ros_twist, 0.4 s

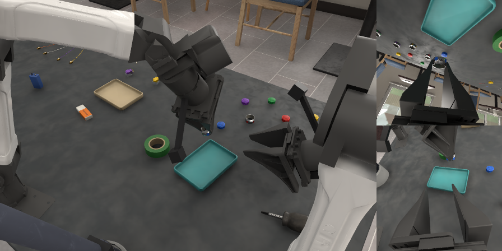R 303 -163 122, -8 88 -47, 100 7 -3, 45. L 325 -52 107, 54 -15 -83, 5 99 -15, 23. Camera -143 -254 580, 66 34 -67, 43 -90 -4

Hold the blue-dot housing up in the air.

right_twist: {linear: {x: 0.000, y: 0.000, z: 0.000}, angular: {x: 0.00, y: 0.00, z: 0.00}}
right_gripper: {position: 0.045}
left_twist: {linear: {x: -0.068, y: -0.119, z: 0.053}, angular: {x: -0.12, y: 0.03, z: 0.23}}
left_gripper: {position: 0.018}
